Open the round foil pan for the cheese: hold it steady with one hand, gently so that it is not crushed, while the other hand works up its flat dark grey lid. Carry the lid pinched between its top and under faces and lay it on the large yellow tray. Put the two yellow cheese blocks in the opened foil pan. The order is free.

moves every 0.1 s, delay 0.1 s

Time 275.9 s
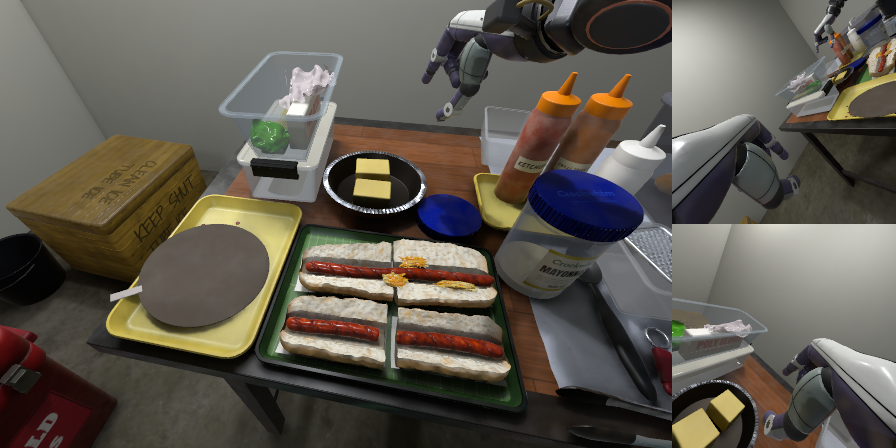C545 R534541355474592530484466593032t515512622i515583623m507536586r491531578l482532570e614506265 L380552327525593526435536433010t515473622i515432623m506464587r491469578l481468570e365538225

hold
L501499500
L500499500
L499500499
hold
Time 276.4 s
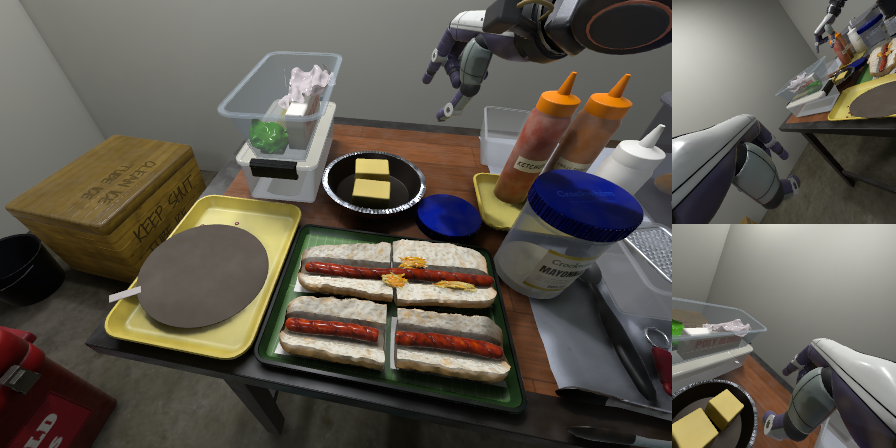C545 R534541355474592530484466593032t515512622i515583623m507536586r491531578l482532570e615506265 L381552327525593526435536433010t515473622i515432623m506464587r491469578l481468570e365538225

hold
hold
hold
hold
hold
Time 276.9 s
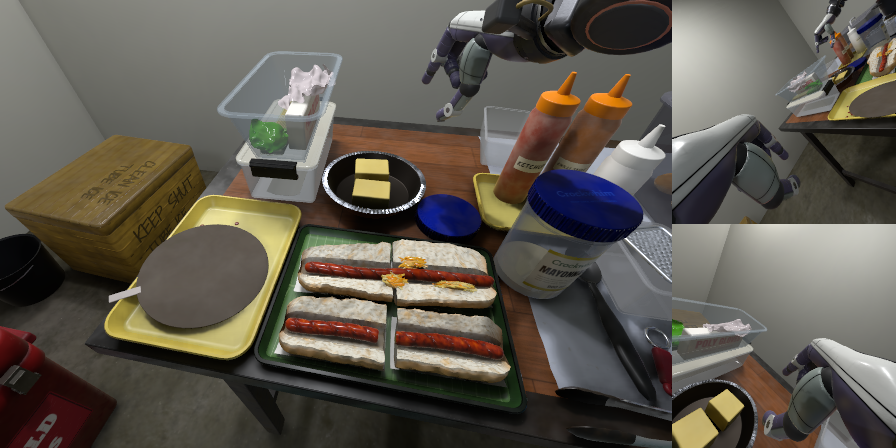C545 R534541355474592530484466593032t515512622i515583623m507536586r491531578l482532570e615506265 L380553327525593526435536433010t515473622i515432623m506464587r491469578l481468570e365538225

hold
hold
hold
hold
hold
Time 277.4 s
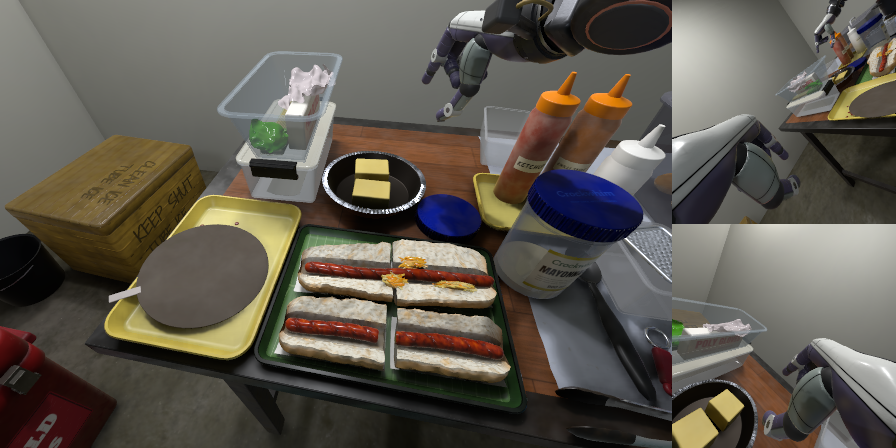C545 R534541355474592530484466593032t515512622i515583623m507536586r491531578l482532570e615506265 L380553327525593526435536433010t515473622i515432623m506464587r491469578l481468570e365538225

done
